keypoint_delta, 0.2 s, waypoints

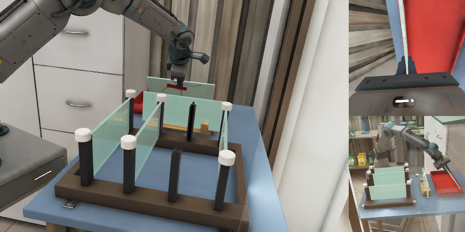R 44 266 1002, 10 82 56, -14 57 -81, 6. Camera 375, 3 37 93, 100 -8 0

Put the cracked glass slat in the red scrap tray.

R500525498499502498500496507
